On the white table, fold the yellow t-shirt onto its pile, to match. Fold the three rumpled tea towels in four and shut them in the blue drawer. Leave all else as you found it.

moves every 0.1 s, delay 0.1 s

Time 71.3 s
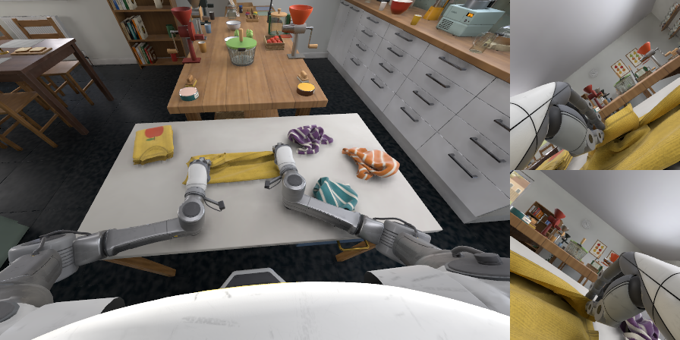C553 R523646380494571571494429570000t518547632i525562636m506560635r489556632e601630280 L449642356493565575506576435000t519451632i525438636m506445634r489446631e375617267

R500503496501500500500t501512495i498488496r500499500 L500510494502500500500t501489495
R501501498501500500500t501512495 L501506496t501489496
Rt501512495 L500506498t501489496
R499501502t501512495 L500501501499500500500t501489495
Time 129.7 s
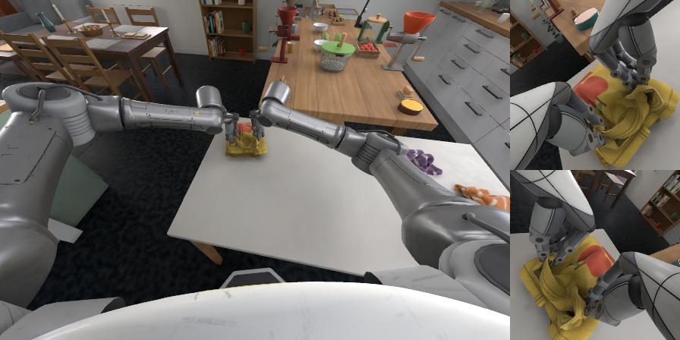C553 R501633394501598483458516589000t517543635i526554636m506552635r489551632e583590328 L473634392501598482474483405000t517457635i528443636m506453633r489449632e398555322

Rt501507498i499498499 Lt502478491
Rt502514495i498493497m500495498 Lt502478491
Rt503522491i496488495m499493496 Lt502478491
Rt503523491i496487495m499493496 Lt502478491
Rt502522491 Lt502478491
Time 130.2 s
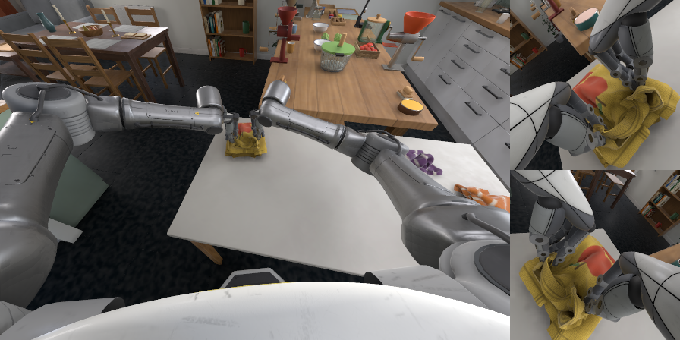C553 R501633394501598483458516589000t518547635i525554636m506551635r489551632e583590328 L473634392501598482474483405000t517457635i528443636m506453633r489449632e398555322

Rt502521491 Lt502478491
Rt502521491m500494497 Lt502478491
Rt502520491 Lt502478491
R501497501t501511495i499496499m500501499r500505500 L500499499501500500500t502478491
R502495503501500500500t499496499i500507500m501511501r500515501 Lt502478491
R503492504502500500500t498486500i500512500m500514501r500517500 L499499498502501500500t502478491
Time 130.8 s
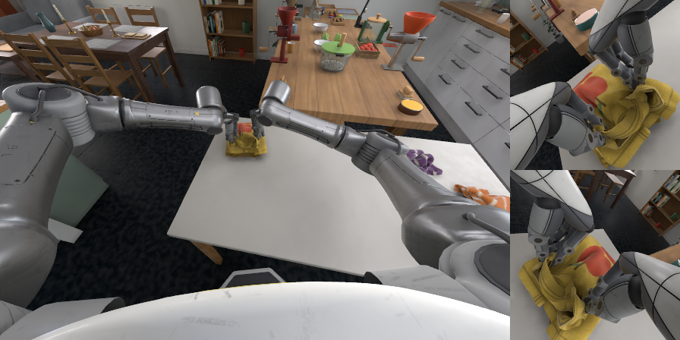C553 R502632395501599483458516589000t518546634i526556636m506554635r489557632e583590328 L473634392501599483474484405000t517457635i528443636m506453633r489449632e398555322

R503491503502500500500t500498500i499500499m500502500r500500499 L498498498502501500500t502478491
R502492501502500500500t500499501i499500500m500500499r500496499 L497498498502500500500t502478491
R500493500502500500500t500499500i500501500m500501500r500499500 L497498498502500500500t502478491
R499493498503501500500t499493500i500508500m500508500r500507500 L497499498503500500500t502478491
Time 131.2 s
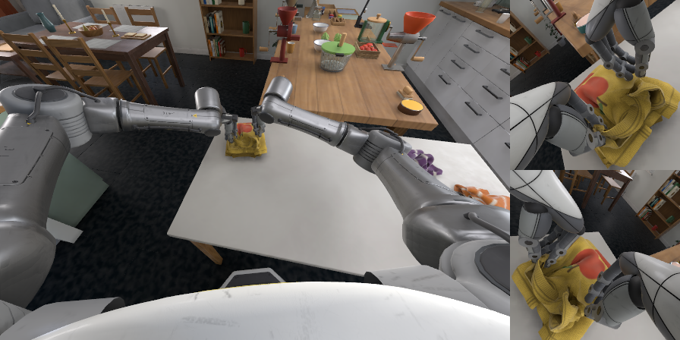C553 R502629397501599486458513590002t517541635i524560636m506560635r489560631e584589328 L472634392501599486474487404000t517457635i528443636m506453633r489449632e396555321

R497492497503502500500t498490500i500510500m500510501r500510500 L496499498504500500500t502478491
R495493494503502500500t498489500i500511500m500511500r500510500 L495499497504500500500t502478491
R493493493504502500500t498491500i500510500m500510500r500510500 L494498496503500500500t502478491
R493494492504502500500 L494498497503500500500t502478491
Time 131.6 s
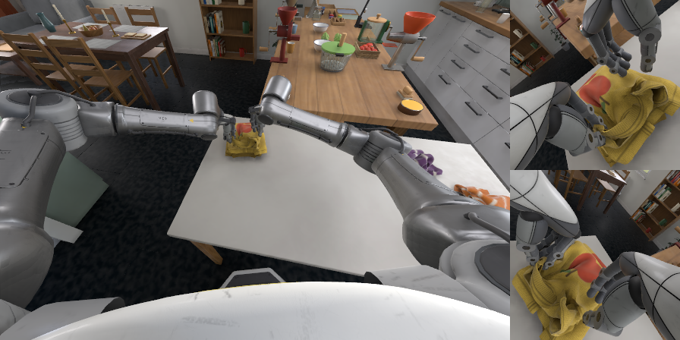C553 R501626395501600491461508592028t515529634i525573636m506573635r489573631e584589328 L470633391501600491474492404000t517457635i528443636m506453633r489449632e393557319

R493495492504502500500i500503500r500503500 L496498497504500500500t502478491
R492498492503502500500 L497499497504500501500t502478491
R492500491503502500500 L498499496503500501500t502478491
R493501491503502500500e498504499 L498499497503500500500t502478491
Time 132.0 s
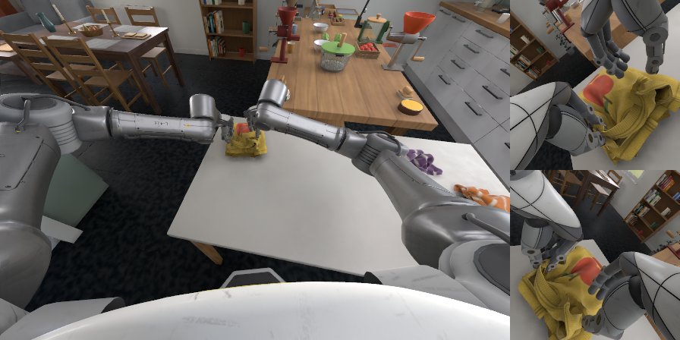C553 R497625392500600496463504593033t515526634i525576636m506576635r489576631e583591328 L469633390500600497474497404000t517457635i528443636m506453633r489449632e390558318

R495502492503502501500e498504499 L499499497503500500500t502478491
R497503495503501500500 L500499498502500500500t502478491
R499504497502501500500 L501499498501500500500t502478491
R500506499 L500499499501500500500t502478491
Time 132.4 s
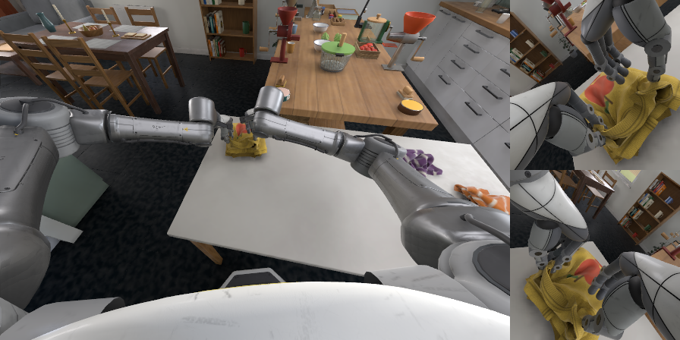C553 R496626391500600500466500594033t515526634i525576636m506576635r489576631e583593327 L468633390500600500474500403000t517457635i528443636m506453633r489449632e389559317

R500507499 Lt502478491
R500506499 Lt502478491
R500504499 Lt502478491
Lt502478491
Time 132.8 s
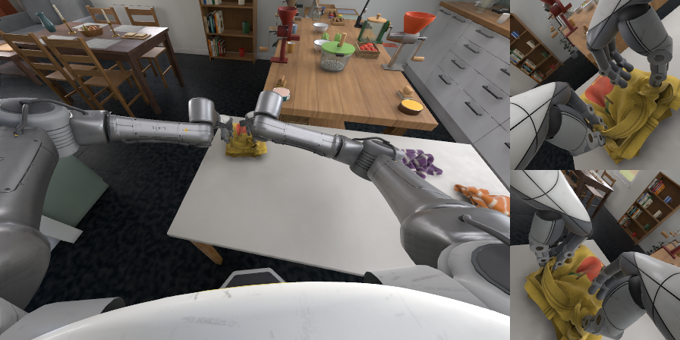C553 R496629391500600500466500594033t515526634i525576636m506576635r489576631e583594326 L468633390500600500474500403000t517457635i528443636m506453633r489449632e389559317

Lt502478491
Lt502478491
Lt502478491
Rt500499500i500501500m500501500r500501500 Lt502478491
R501498497t499495500i500504500m500504500r500504500 Lt502478491
R502497495t499492500i500508500m500507500r500508500 Lt502478491
R503496493 Lt502478491
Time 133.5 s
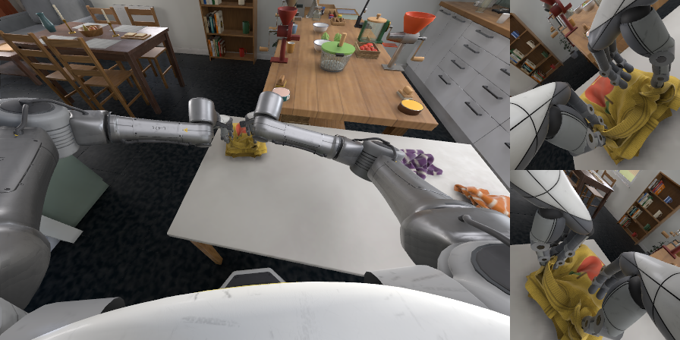C553 R496629390500600500466500594038t514524634i525578636m506578635r489579631e583595326 L468633390500600500474500403000t517457635i528443636m506453633r489449632e389559317

R503497491m500504500 Lt502478491
R503498490 Lt502478491
R502500490 Lt502478491
R502501491 Lt502478491
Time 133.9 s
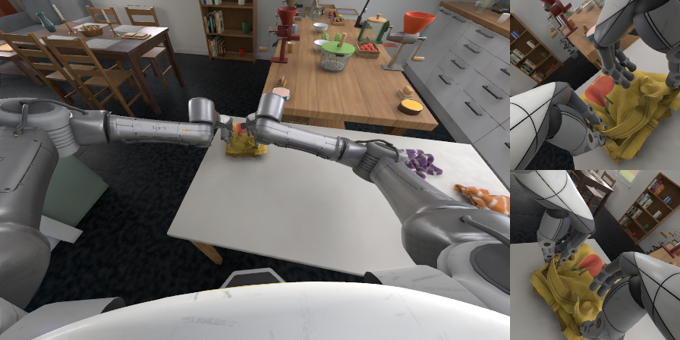C553 R497629386500600500466500594049t513518634i525584636m506584636r489584631e585596325 L468633390500600500474500403000t517457635i528443636m506453633r489449632e389559317

R501503492 Lt502478491
R501504495 Lt502478491
R500506498 Lt502478491
R500507499 Lt502478491
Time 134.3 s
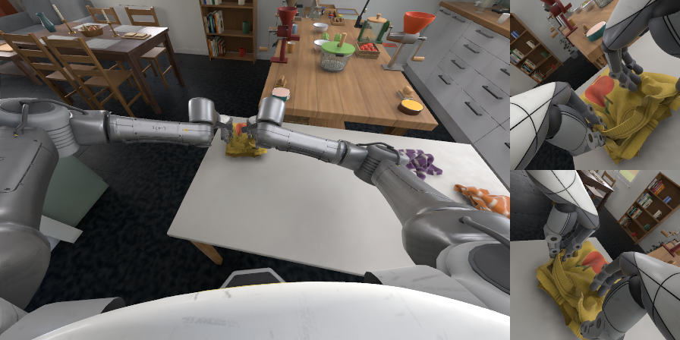C553 R497631385500600500466500594049t513518634i525584636m506584636r489584631e586597323 L468633390500600500474500403000t517457635i528443636m506453633r489449632e389559317

R500508499 Lt502478491
R500507499 Lt502478491
R500507499 Lt502478491
R501506499 Lt502478491
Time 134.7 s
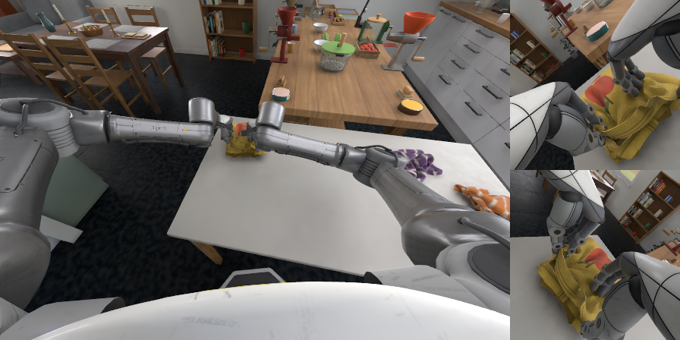C553 R497634384500600500466500594049t513518634i525584636m506584636r489584631e586599323 L468633390500600500474500403000t517457635i528443636m506453633r489449632e389559317

R501504499 Lt502478491
Lt502478491
Lt502478491
Lt502478491
Lt502478491
Rt501504500i500498500m500498500r500498500 Lt502478491
Rt501507500i500495500m500495500r500495500 Lt502478491
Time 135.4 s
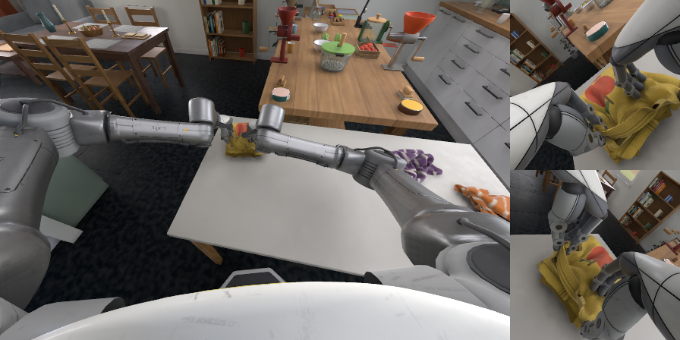C553 R497636384500600500466500594049t513518634i525584636m506584635r489584631e586600322 L468633390500600500474500403000t517457635i528443636m506453633r489449632e389559317

Ri500495500m500495500 Lt502478491
Rt501505500i500494500m500495500r500495500 Lt502478491
Rt501505500i500494500m500495500r500495500 Lt502478491
Ri500494500m500495500r500495500 Lt502478491
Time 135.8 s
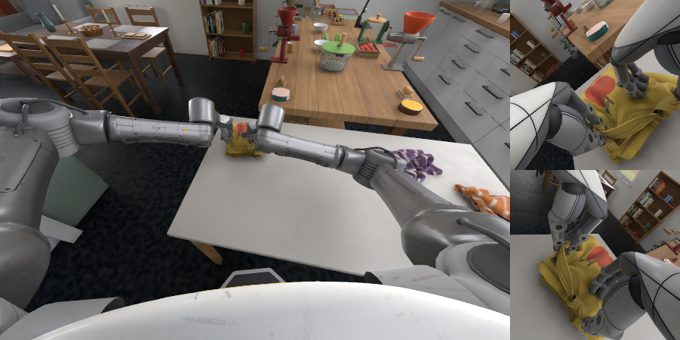C553 R497636384500600500466500594034t515526634i525576636m506577636r489577631e586600322 L468633390500600500474500403000t517457635i528443636m506453633r489449632e389559317

Rt501505500i500494500m500495500r500495500 Lt502478491
Rt501505500i500494500m500494500r500495500 Lt502478491
Rt501505500i500494500m500494500r500495500 Lt502478491
Rt501504500i500494500m500494500r500495500 Lt502478491
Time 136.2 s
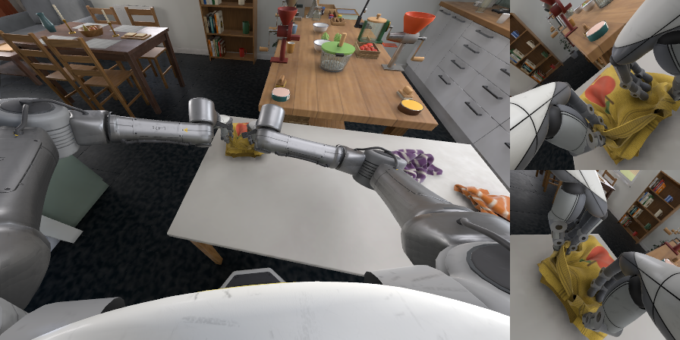C553 R497636384500600500466500594023t515531635i525570636m506571636r489572631e586600322 L468633390500600500474500403000t517457635i528443636m506453633r489449632e389559317

Rt501505500i500494500m500494500r500495500 Lt502478491
Rt501505500i500494500m500494500r500495500 Lt502478491
Rt501505500i500494500m500494500r500495500 Lt502478491
Rt501505500i500493500m500494500r500495500 Lt502478491
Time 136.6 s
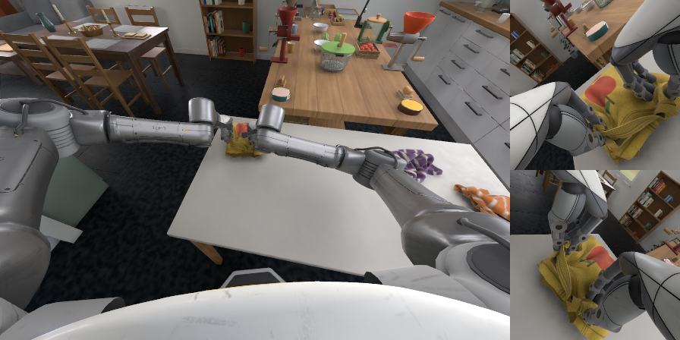C553 R497636384500600500466500594009t516538635i525562636m506563636r489565631e586600322 L468633390500600500474500403000t517457635i528443636m506453633r489449632e389559317

Rt501505500i500493500m500494500r500495500 Lt502478491
Rt501505500i500493499m500493499r500495500 Lt502478491
Rt501506500i500493498m500493499r500495500 Lt502478491
Rt501503499m500492499r500495500 Lt502478491
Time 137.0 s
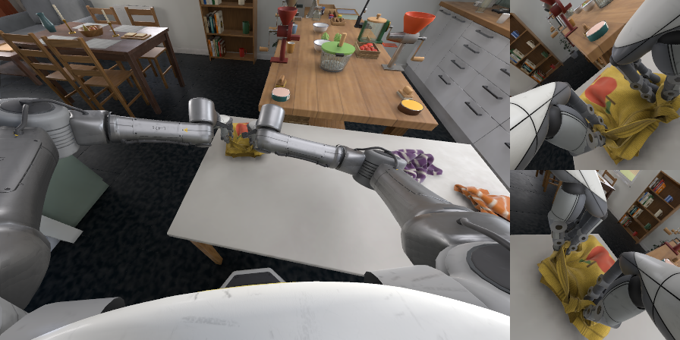C553 R497636384500600500466500594003t516538636i526556636m507558637r489559632e586600322 L468633390500600500474500403000t517457635i528443636m506453633r489449632e389559317

Rt501507498i499496499m500497498r500494500 Lt502478491
Rt502516495i497492497m500494496r500494500 Lt502478491
Rt503524493i496488496m499493496 Lt502478491
Rt503527490i496486494m499491496 Lt502478491
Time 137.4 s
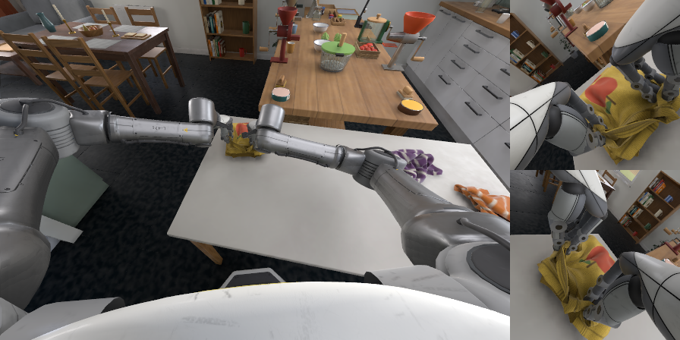C553 R497636384500600500466500594001t516539636i526556636m507557636r489552632e586600322 L468633390500600500474500403000t517457635i528443636m506453633r489449632e389559317

Rt503527490i496485494 Lt502478491
Rt503526490 Lt502478491
R500500499t503526490 Lt502478491
Rt503526490 Lt502478491
R500499500t503526490 Lt502478491
R500499500499500500500t503526490 Lt502478491
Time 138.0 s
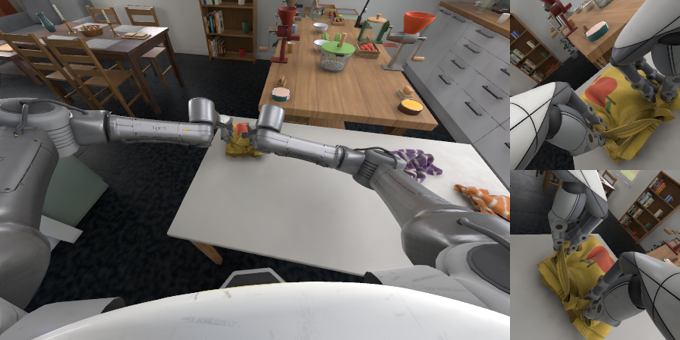C553 R497636385500600500466500594001t517539636i525556636m507557637r489551632e586600322 L468633390500600500474500403000t517457635i528443636m506453633r489449632e389559317

Rt503526490 Lt502478491
Rt503526490 Lt502478491
Rt503526490 Lt502478491
Rt503526490 Lt502478491
Rt503526490 Lt502478491
R501499500t503526490 Lt502478491
Rt503526490 Lt502478491
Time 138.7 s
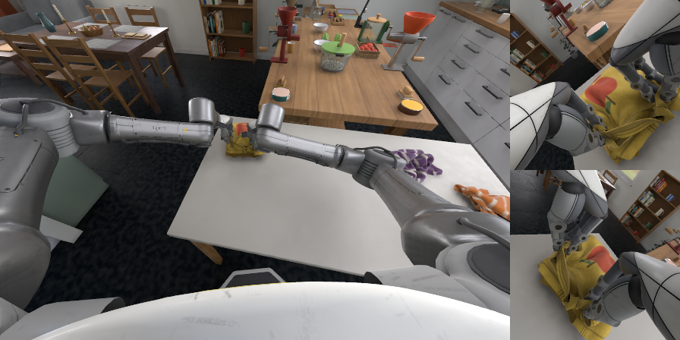C553 R497636385500600499466501594001t517539636i525556636m507557637r489551632e585599322 L468633390500600500474500403000t517457635i528443636m506453633r489449632e389559317

Rt503526490 Lt502478491
Rt503526490 Lt502478491
R500500499t503526490 Lt502478491
Rt503526490 Lt502478491
Rt503526490 Lt502478491
Rt503526490 Lt502478491
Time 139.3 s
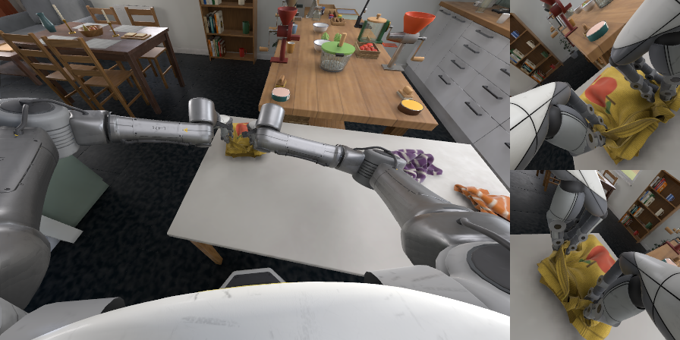C553 R497636385500600499466501594001t517539636i525556636m507557637r489551632e585600322 L468633390500600500474500403000t517457635i528443636m506453633r489449632e389559317

Rt503526490 Lt502478491
Rt503526490 Lt502478491
Rt503526490 Lt502478491
R500499500t503526490 Lt502478491
Rt503526490 Lt502478491
Rt503526490 Lt502478491
Rt503526490 Lt502478491
Rt503526490 Lt502478491
Rt503526490 Lt502478491
R501498499t503526490 Lt502478491
R502495501501499500500t503526490 L501496499501500500500t502478491
R504491504502498500500t503526490 L502493500t502478491
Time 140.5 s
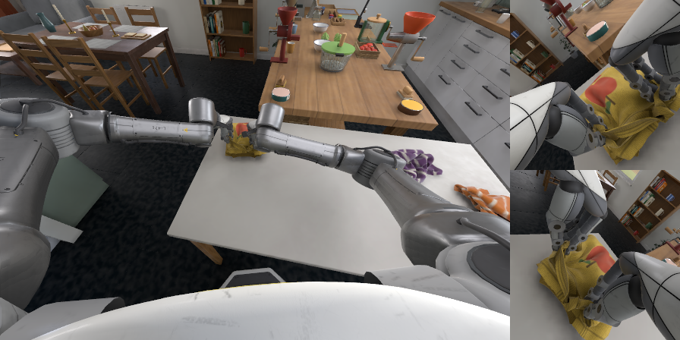C553 R497636385500600499466501594001t517539636i525556636m507557637r489551632e586599322 L468633390500600500474500403000t517457635i528443636m506453633r489449632e389559317

R507486507503498500500t503526490 L502490501502500501500t502478491
R508483509503498500500t503526490e506488505 L502487503503500501500t502478491
R506483510503498500500t503526490e504488505 L502486504503500500500t502478491
R504483511504499500500t503526490e502489505 L501486505503500500500t502478491
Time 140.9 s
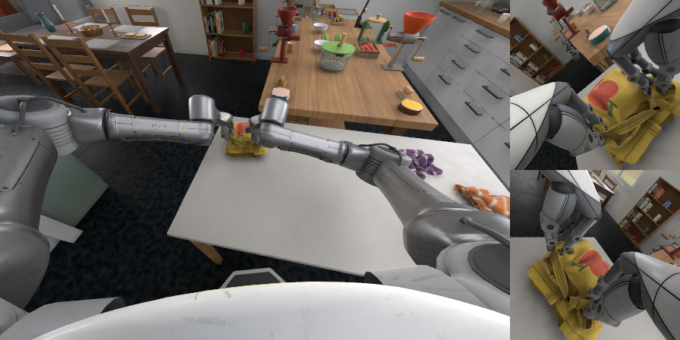C553 R500631388500600503463497593001t517539636i525556636m507557637r489551632e588596323 L469629391500600503474503403000t517457635i528443636m506453633r489449632e389558317

R503483512504499500500t503526490e500490505 L500485506503500501500t502478491
R503482512503499500500t503526490 L500485506503500501500t502478491
R502482512503499500500t503526490 L500484507503500500500t502478491
R502482512503498500500t503526490 L500484509503500500500t502478491e504492503
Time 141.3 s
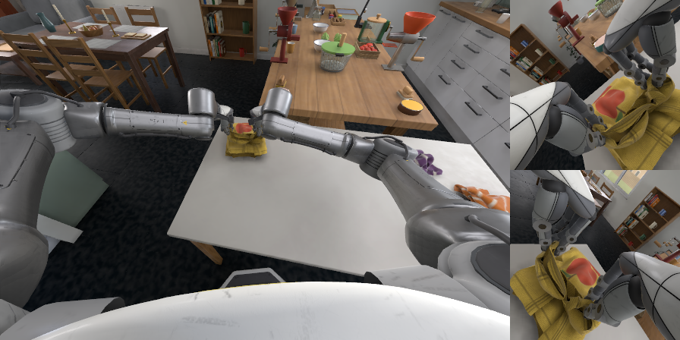C553 R501623395500600508461492592001t517539636i525556636m507557637r489551632e589591326 L469623395499600508474507404000t517457635i528443636m506453633r489449632e390555318

R502482512503498501500t503526490 L500483510503500500500t502478491e505491504
R502483513503499501500t503526490 L500483511504500500500t502478492e505492504
R502484513504499500500t503526490 L499483511504500500500t502478492e504493503
R501483513504499500500t503526490 L499483512503500501500t502479492e506495504
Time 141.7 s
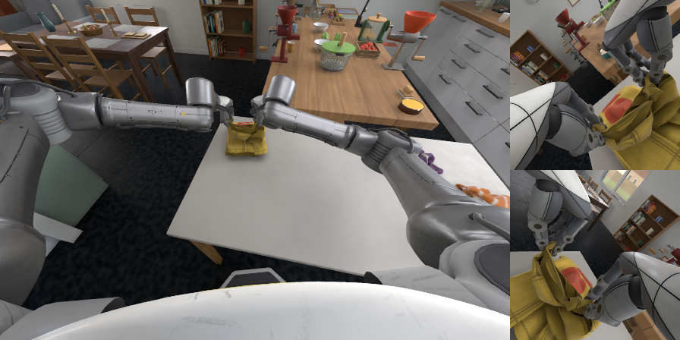C553 R502616400499599512459489591001t517539636i525556636m507557637r489551632e589587327 L469616399499599512474511404000t517456635i528443637m506452633r489449632e390551318

R502485513503499500500t503526490 L499485512503500501500t502479491i494516494e506498504
R502485514503499500500t503526490 L499486512503500500500t502479491e505498503
R501485514504499500500t503526490 L499486513504500500500t502479492e504496504
R501487514504500500500t503526490 L499486512504500500500t502479491
